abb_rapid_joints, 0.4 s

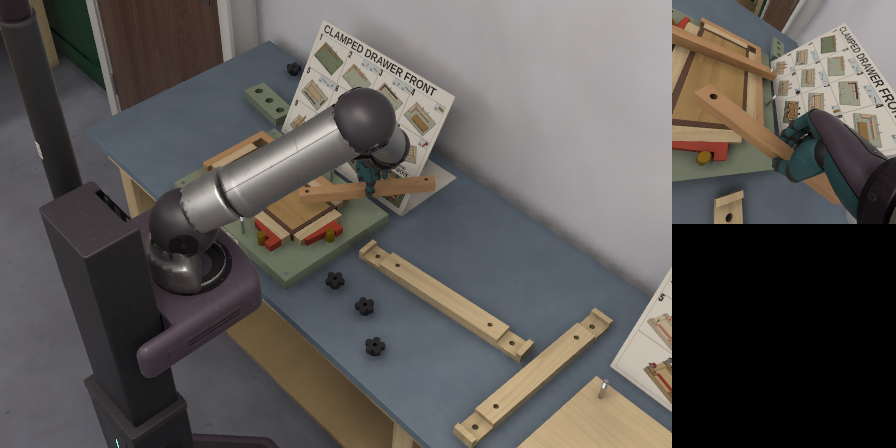R joints 36 57 42 100 3 18 -77, 548 70 126, 0 -1 -100, 49 87 0, 20, tips 15 29 125, 21 64 126, 4 63 125, -13 62 122, -28 60 109. Torso joints 831. Base. Camera -438 -948 1440, 47 53 -71, 75 -66 0
MoveAbsJ [35.6,57.4,41.8,100.4,3.0,18.5,-77.3], vmax, fine, tool0;
g_MoveTo 20.0;
Set_thumb [14.8,28.8,124.5];
Set_index [20.5,64.2,125.9];
Set_middle [3.7,63.4,125.2];
Set_ring [-12.7,61.9,121.8];
Set_little [-27.8,59.6,108.8];
Set_torso [830.9];
Set_base [0.0,0.0,0.0];

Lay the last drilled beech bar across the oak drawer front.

MoveAbsJ [27.7,56.7,45.4,104.8,0.3,22.9,-83.2], vmax, fine, tool0;
g_MoveTo 5.0;
Set_thumb [14.4,47.1,119.3];
Set_index [20.2,53.1,122.8];
Set_middle [4.0,58.6,123.3];
Set_ring [-12.8,59.8,120.6];
Set_little [-27.6,60.3,108.8];
Set_torso [829.9];
Set_base [0.0,0.2,0.0];
